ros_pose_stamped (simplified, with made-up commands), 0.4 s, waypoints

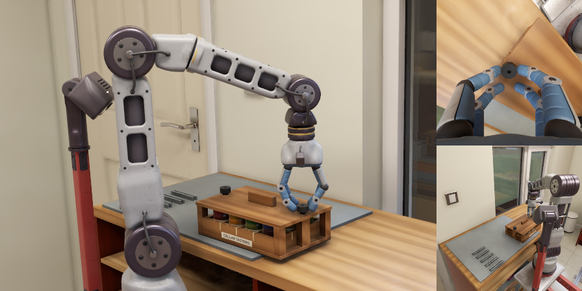R 619 -168 112, 0 0 -100, -73 68 0, 25, tips 18 -20 147, 18 21 147, -18 17 146, -18 -17 146. Base. Camera -418 -1314 601, 56 80 -22, 81 -59 -5
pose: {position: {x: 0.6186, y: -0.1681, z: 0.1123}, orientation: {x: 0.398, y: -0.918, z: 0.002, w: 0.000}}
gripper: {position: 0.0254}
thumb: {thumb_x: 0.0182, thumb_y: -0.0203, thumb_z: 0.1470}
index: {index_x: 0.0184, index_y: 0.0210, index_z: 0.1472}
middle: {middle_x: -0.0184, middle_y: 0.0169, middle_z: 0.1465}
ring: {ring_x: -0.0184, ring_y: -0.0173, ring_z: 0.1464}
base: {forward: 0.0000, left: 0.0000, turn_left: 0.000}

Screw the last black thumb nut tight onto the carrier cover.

pose: {position: {x: 0.6233, y: -0.1742, z: 0.1119}, orientation: {x: 0.197, y: -0.980, z: 0.001, w: 0.001}}
gripper: {position: 0.0065}
thumb: {thumb_x: 0.0182, thumb_y: -0.0032, thumb_z: 0.1395}
index: {index_x: 0.0184, index_y: -0.0044, index_z: 0.1357}
middle: {middle_x: -0.0184, middle_y: -0.0035, middle_z: 0.1374}
ring: {ring_x: -0.0184, ring_y: 0.0038, ring_z: 0.1373}
base: {forward: 0.0002, left: 0.0000, turn_left: 0.000}
